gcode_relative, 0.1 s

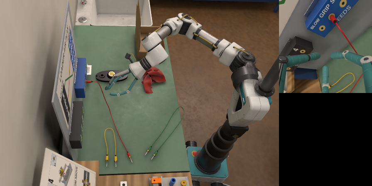R 704 -6 267, 75 37 -56, -49 -26 -83, 28, tips 0 -20 199, 18 10 199, -18 10 199. Camera 591 759 1314, -3 -59 -81, -100 -6 7

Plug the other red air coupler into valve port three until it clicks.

G91 G1 X-7.2 Y8.8 Z-8.1 A-0.2 B0.3 C3.9 S28.2
